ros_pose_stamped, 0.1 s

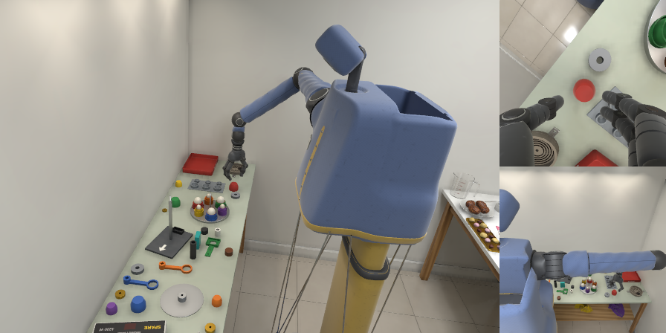R 428 -799 882, 0 0 -100, 84 54 0, 65, tips 0 -45 177, 15 43 178, -15 43 178. Base. Camera 406 1218 1979, -3 -89 -46, -100 -1 8
pose: {position: {x: 0.4280, y: -0.7989, z: 0.8815}, orientation: {x: 0.479, y: 0.878, z: -0.001, w: 0.003}}
gripper: {position: 0.0654}
thumb: {thumb_x: 0.0000, thumb_y: -0.0448, thumb_z: 0.1769}
index: {index_x: 0.0152, index_y: 0.0432, index_z: 0.1778}
middle: {middle_x: -0.0152, middle_y: 0.0429, middle_z: 0.1782}
base: {forward: 0.0000, left: 0.0000, turn_left: 0.000}

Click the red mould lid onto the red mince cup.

pose: {position: {x: 0.4285, y: -0.7988, z: 0.8765}, orientation: {x: 0.479, y: 0.878, z: 0.000, w: 0.003}}
gripper: {position: 0.0658}
thumb: {thumb_x: 0.0000, thumb_y: -0.0444, thumb_z: 0.1769}
index: {index_x: 0.0152, index_y: 0.0429, index_z: 0.1785}
middle: {middle_x: -0.0152, middle_y: 0.0427, middle_z: 0.1783}
